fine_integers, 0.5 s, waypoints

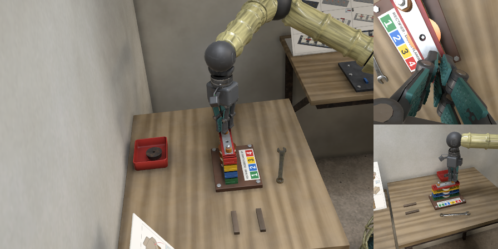R 740 -181 142, 1 0 -100, 59 -81 0, 6. Camera 1057 947 951, -14 -82 -56, -96 24 -11
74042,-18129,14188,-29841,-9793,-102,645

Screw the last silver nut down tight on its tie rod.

74062,-18173,14238,-30671,6739,-105,0
